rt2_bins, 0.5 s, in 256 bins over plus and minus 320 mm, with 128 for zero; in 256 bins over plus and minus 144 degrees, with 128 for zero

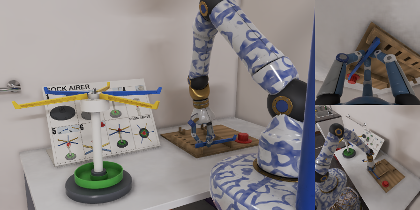R 459 -184 804, -5 -17 -98, 96 -29 0, 11, tips 0 -15 147, 10 7 147, -11 7 147. Base. Camera -266 741 1217, 72 -66 -22, -68 -73 -1

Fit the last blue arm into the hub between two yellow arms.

0 128 128 128 128 128 128 255 128 134 125 121 124 123 135 124 123 128 128 128
